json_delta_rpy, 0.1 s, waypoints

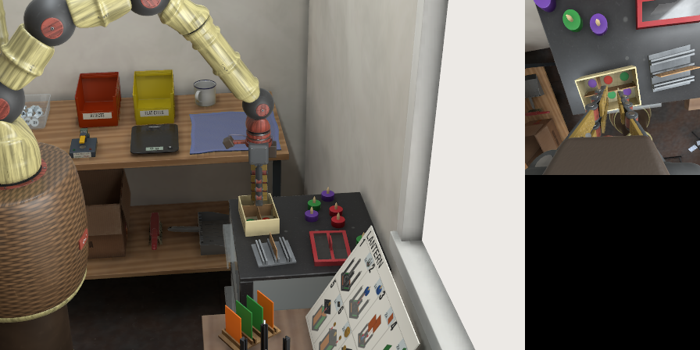R 612 268 87, 0 1 -100, 11 -99 -1, 19. Camera 864 -1671 1255, -11 86 -49, 99 12 0

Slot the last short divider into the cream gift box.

{"arm": {"position": {"x": 11.4, "y": -26.7, "z": -1.8}, "rotation": {"roll": 0.0, "pitch": 0.1, "yaw": -14.5}}}
